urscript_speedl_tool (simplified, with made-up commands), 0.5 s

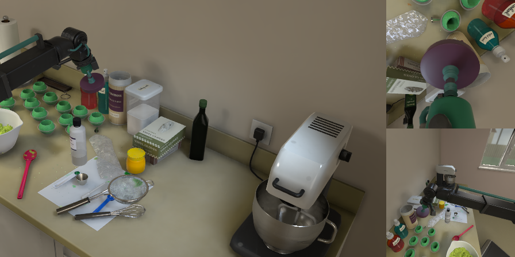R -297 726 1404, 20 93 32, -43 -21 88, 0. Camera 948, 5 54 84, 100 -9 0

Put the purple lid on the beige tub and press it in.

speedl(in_tool([-0.165, 0.083, 0.026, 0.32, 0.49, 0.00]), a=5)
rq_move(255)
